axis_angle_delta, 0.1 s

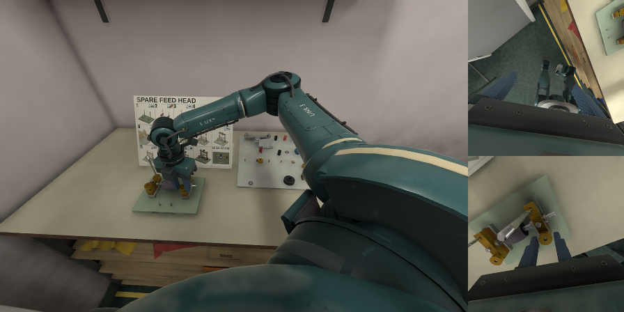R 454 -152 920, 0 1 -100, -86 -52 0, 31. L 305 177 1165, 0 0 -100, 0 -100 0, 110. Base. Head -42 40. Camera 92 -57 1331, 57 -51 -64, -67 -74 0

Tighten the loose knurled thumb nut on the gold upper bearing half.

right position: -0.1 -0.1 -0.1; rotation: 0.00 0.00 1.00 26.5
base: 0.0 0.0 0.0
head: 0.1 0.0
